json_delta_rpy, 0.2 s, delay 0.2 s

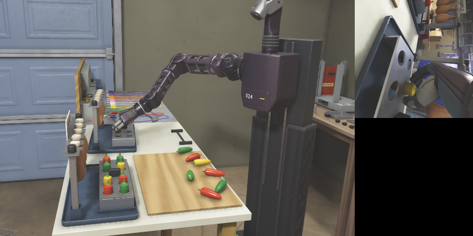R 433 -512 69, 23 -68 -70, 96 29 3, 35, tips 13 15 105, 20 63 106, 5 64 106, -8 34 53, -18 33 49. Base. Camera 1250 766 535, -65 -71 -27, -74 67 2

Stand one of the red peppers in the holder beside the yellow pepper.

{"arm": {"position": {"x": 4.3, "y": 44.6, "z": 15.6}, "rotation": {"roll": 3.2, "pitch": 1.0, "yaw": 0.0}, "ring": {"ring_x": 0.0, "ring_y": -0.1, "ring_z": 0.9}}}
